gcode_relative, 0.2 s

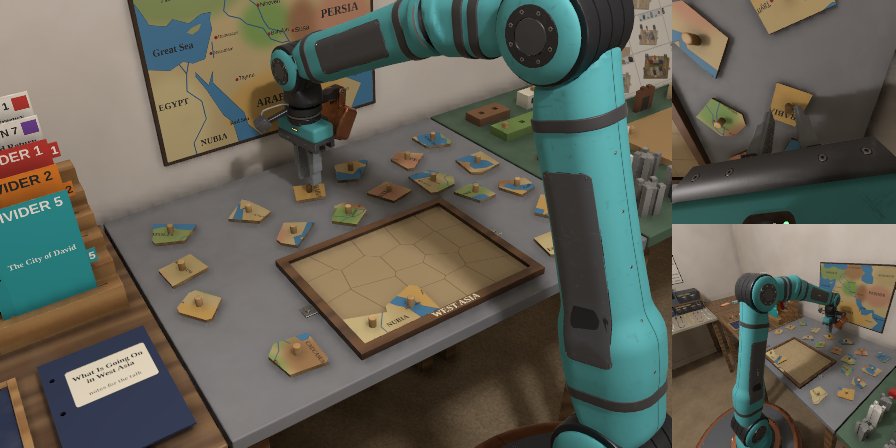R 639 378 47, 0 0 -100, 82 58 0, 28. Camera -534 419 702, 83 -6 -55, -11 -99 -6

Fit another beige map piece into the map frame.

G91 G1 X0.1 Y-0.3 Z-1.6
